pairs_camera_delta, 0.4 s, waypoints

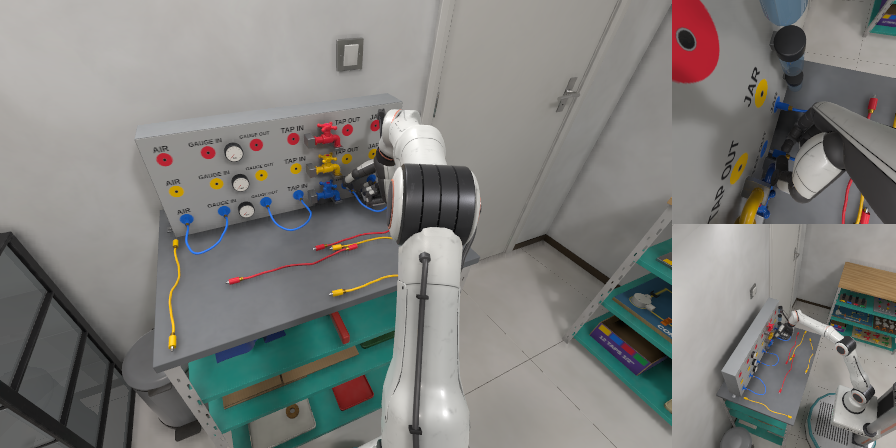R 42 -98 985, -77 36 52, 63 40 66, 0, tips 27 51 154, 26 80 157, 9 64 88, -15 61 79, -31 60 72. Base. Head -23 38. Camera 586, 0 -78 -62

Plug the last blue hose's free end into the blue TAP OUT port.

position x=-4 y=-4 z=+8 rotation rx=+0.9 ry=+0.7 rz=+3.1 thumb thumb_x=+0 thumb_y=+13 thumb_z=-6 index index_x=+3 index_y=-14 index_z=-7 middle middle_x=+0 middle_y=+0 middle_z=+1 ring ring_x=+0 ring_y=+1 ring_z=+0 little little_x=+0 little_y=+0 little_z=+1 | base forward=+0 left=+0 turn_left=+0.0
